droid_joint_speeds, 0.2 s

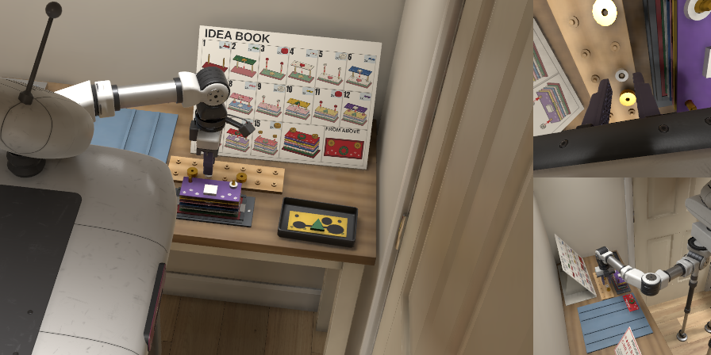R joints -25 94 88 96 85 91 20, 730 -206 52, -1 0 -100, -100 1 1, 28. Torso joints 556. Base. Camera -738 -356 1434, 72 1 -69, 8 -99 7

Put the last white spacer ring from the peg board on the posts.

[0.00, -0.02, 0.02, -0.01, 0.02, -0.02, 0.01, 0.75, 0.000, 0.000, 0.000, 0.00]
